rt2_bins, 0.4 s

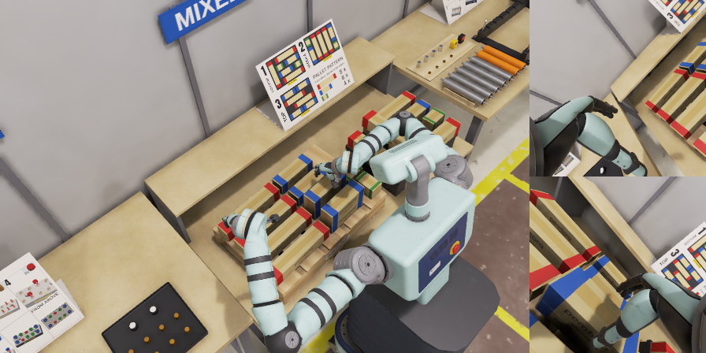R 472 -51 251, 0 0 -100, 100 3 0, 74, tips 12 -4 105, 18 82 105, 4 83 105. L 396 400 495, 0 0 -100, -100 0 0, 81, tips 13 10 103, 18 -89 104, 3 -90 105. Base. Camera -234 722 1674, 50 -35 -80, -67 -74 -9

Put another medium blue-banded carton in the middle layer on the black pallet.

0 128 128 114 129 126 128 21 128 128 128 128 128 128 128 128 128 128 128 128 128 128 128 0 128 128 128 128 128 128 128 128 128 128 128 128
